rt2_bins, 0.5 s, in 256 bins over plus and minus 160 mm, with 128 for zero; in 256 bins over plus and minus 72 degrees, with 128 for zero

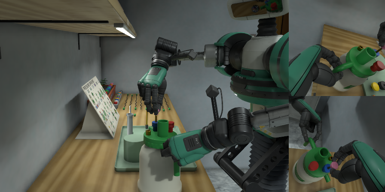R 443 67 266, -1 0 -100, 63 78 -1, 15, tips 16 32 124, 24 62 125, 7 61 126, -10 43 56, -22 42 51. L 413 194 179, -6 -81 -58, -99 -4 16, 11, tips 15 -35 124, 23 -61 125, 7 -61 125, -10 -43 56, -22 -42 50. Base. Camera 622 859 474, -17 -96 -20, -98 17 1

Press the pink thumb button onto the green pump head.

0 128 128 124 128 128 128 255 128 128 128 128 128 128 128 128 128 128 128 128 128 128 128 128 128 128 128 128 128 255 128 128 128 128 128 128 128 128 128 128 128 128 128 128 128 128 128 128
